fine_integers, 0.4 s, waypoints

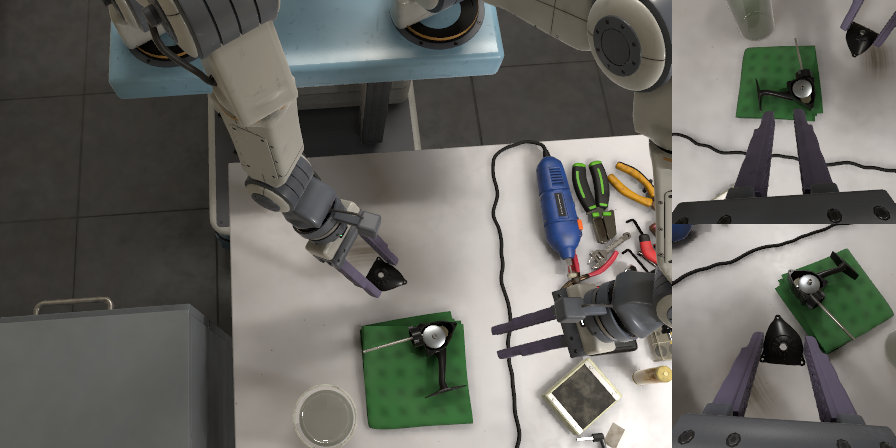R 618 84 93, 34 52 -78, 84 -55 0, 43. L 731 236 138, 6 -61 -79, -99 -11 0, 20. Camera 818 4 980, -30 2 -95, 8 100 0
61781,8408,9290,-23744,-12841,-8288,4338,73136,23598,13783,19509,-17539,6651,2006

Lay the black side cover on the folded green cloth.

72498,9325,8041,-25242,-10796,-8872,3339,73138,23601,13772,19512,-17538,6650,2006
